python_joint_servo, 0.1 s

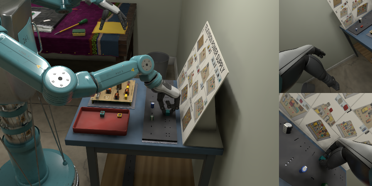R joints 64 28 -58 68 32 -65 47, 660 -243 29, 0 0 -100, 98 -17 0, 3, tips 15 34 125, 15 61 125, 6 44 74. L joints 47 51 -30 128 45 -97 47, 470 261 170, 0 0 -100, -100 0 0, 96, tips 15 12 123, 21 -106 124, 4 -106 125. Torso joints 318. Base. Camera 455 -1037 654, 10 82 -56, 99 -11 2
right.servo_j([1.117, 0.495, -1.015, 1.188, 0.562, -1.130, 0.813])
right.gripper.move(0.003)
right.move_thumb(0.015, 0.034, 0.125)
right.move_index(0.015, 0.061, 0.125)
right.move_middle(0.006, 0.044, 0.074)
left.servo_j([0.820, 0.892, -0.521, 2.237, 0.786, -1.693, 0.822])
left.gripper.move(0.096)
left.move_thumb(0.015, 0.012, 0.123)
left.move_index(0.021, -0.106, 0.124)
left.move_middle(0.004, -0.106, 0.125)
torso.move(0.318)
base.move(0.000, 0.000, 0.000)

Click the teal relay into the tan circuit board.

right.servo_j([1.117, 0.494, -1.015, 1.187, 0.562, -1.130, 0.813])
right.gripper.move(0.000)
right.move_thumb(0.016, 0.043, 0.122)
right.move_index(0.017, 0.052, 0.123)
right.move_middle(0.006, 0.044, 0.071)
